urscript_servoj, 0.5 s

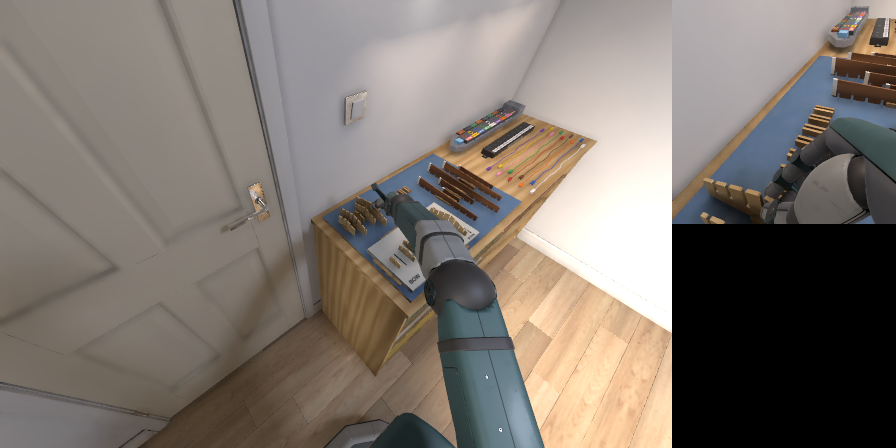R joints -53 68 51 13 63, 528 684 885, -19 64 -74, 98 13 -14, 1, tips 15 38 124, 21 53 125, 4 54 125. Torso joints 613. Base. Head 52 49. Camera -11 235 1562, 41 52 -75, 78 -62 0
servoj([-0.9264, 1.1934, 0.8865, 0.2336, 1.0957])
rq_move(253)
set_thumb([0.015, 0.038, 0.124])
set_index([0.021, 0.053, 0.125])
set_middle([0.004, 0.054, 0.125])
set_torso([0.613])
set_base([0.000, 0.000, 0.0000])
set_head([0.8997, 0.8487])

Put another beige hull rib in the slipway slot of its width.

servoj([-0.9107, 1.0559, 0.9951, 0.2657, 1.0790])
rq_move(255)
set_thumb([0.016, 0.044, 0.122])
set_index([0.021, 0.049, 0.124])
set_middle([0.004, 0.052, 0.125])
set_base([0.000, 0.000, -0.0006])
